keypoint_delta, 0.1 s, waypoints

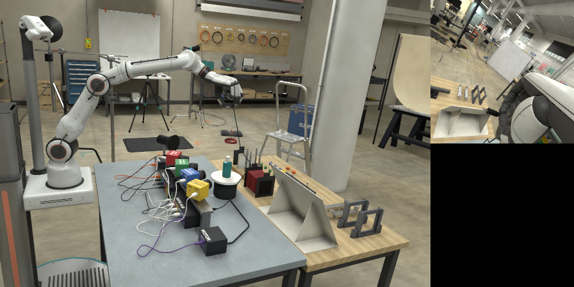R 107 304 1487, 34 94 -5, 93 -34 -12, 0, tips 21 58 155, 27 74 157, 10 64 92, -14 60 82, -31 58 75. Base. Camera 836, 2 31 95, 100 -8 0

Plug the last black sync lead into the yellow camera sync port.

R469405501523492498521488498t507525484i504477484m500500498r499501498l501501499 B500500500
